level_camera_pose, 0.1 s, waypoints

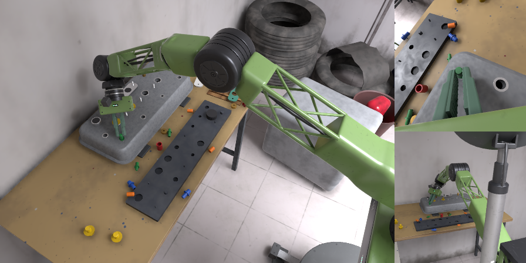R -265 834 655, 13 71 -69, -98 0 -18, 10. Camera 933, 0 77 63, 100 0 0
R434708414513571431402500482010

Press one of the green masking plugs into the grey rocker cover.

R434712414512570430402500483000
